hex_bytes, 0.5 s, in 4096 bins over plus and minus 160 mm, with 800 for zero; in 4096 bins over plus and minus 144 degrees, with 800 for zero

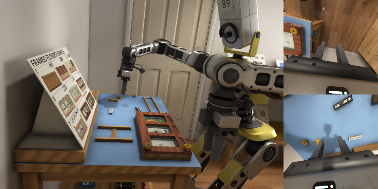R -69 319 1099, -7 100 -4, 8 -3 -100, 44. L 212 282 487, 0 100 0, 11 0 -99, 36. Base. Camera 403, 3 28 96, 99 -10 0

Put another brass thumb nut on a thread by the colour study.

7162D687D81582F88A99C800800800800800800AD1800800800
